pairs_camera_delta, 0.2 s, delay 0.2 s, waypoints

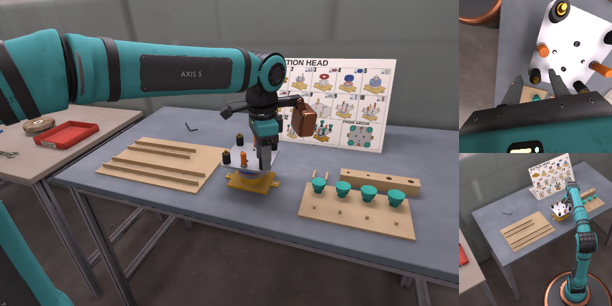R 87 16 706, 8 86 51, -14 -49 86, 52. Camera 1315, -8 -86 -51

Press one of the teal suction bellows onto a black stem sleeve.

position x=+37 y=-23 z=-17 rotation rx=+0.2 ry=+0.0 rz=-0.1
